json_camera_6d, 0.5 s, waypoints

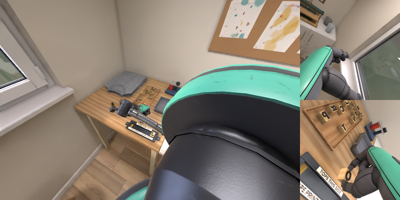R -37 116 658, 28 76 59, 29 -65 70, 14, tips 15 26 124, 15 66 125, 7 44 63, -10 41 57, -22 40 52. L -532 136 -195, -90 -10 42, 36 -72 59, 96, tips 15 12 123, 21 -106 124, 4 -106 125, -13 -107 122, -28 -104 102. Base. Head -52 42. Camera 607, 3 -73 -68
{"right": {"position": [-0.037, 0.116, 0.658], "rotation": [-0.916, 0.029, 0.400, 0.286, -0.651, 0.703], "gripper": 0.014, "thumb": [0.015, 0.026, 0.124], "index": [0.015, 0.066, 0.125], "middle": [0.007, 0.044, 0.063], "ring": [-0.010, 0.041, 0.057], "little": [-0.022, 0.040, 0.052]}, "left": {"position": [-0.532, 0.136, -0.195], "rotation": [-0.246, -0.682, -0.689, 0.362, -0.724, 0.588], "gripper": 0.096, "thumb": [0.015, 0.012, 0.123], "index": [0.021, -0.106, 0.124], "middle": [0.004, -0.106, 0.125], "ring": [-0.013, -0.107, 0.122], "little": [-0.028, -0.104, 0.102]}, "base": [0.000, 0.000, 0.000], "head": [-0.915, 0.728]}

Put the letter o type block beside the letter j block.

{"right": {"position": [-0.009, 0.169, 0.622], "rotation": [-0.854, -0.065, 0.517, 0.447, -0.602, 0.662], "gripper": 0.000, "thumb": [0.016, 0.039, 0.121], "index": [0.017, 0.054, 0.122], "middle": [0.007, 0.045, 0.063], "ring": [-0.010, 0.042, 0.056], "little": [-0.022, 0.042, 0.051]}, "left": {"position": [-0.532, 0.136, -0.195], "rotation": [-0.245, -0.682, -0.689, 0.363, -0.724, 0.587], "gripper": 0.096, "thumb": [0.015, 0.012, 0.123], "index": [0.021, -0.106, 0.124], "middle": [0.004, -0.106, 0.125], "ring": [-0.013, -0.107, 0.122], "little": [-0.028, -0.104, 0.102]}, "base": [0.000, 0.000, 0.000], "head": [-0.914, 0.729]}
